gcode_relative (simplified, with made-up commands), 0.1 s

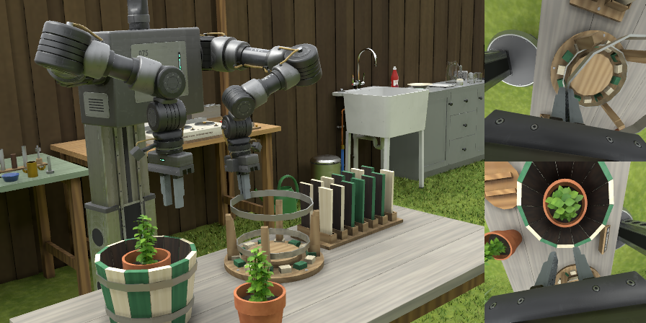R 460 -281 277, 1 1 -100, -100 0 -1, 30. L 357 100 186, 13 -2 -99, 98 -17 13, 3. Base. Camera 1523 -1237 684, -64 73 -22, 76 65 -4

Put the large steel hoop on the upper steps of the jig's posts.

T2 G91 G1 X0.5 Y-0.2 Z-2.9 A-0.2 B-0.4 C0.0 S0.0
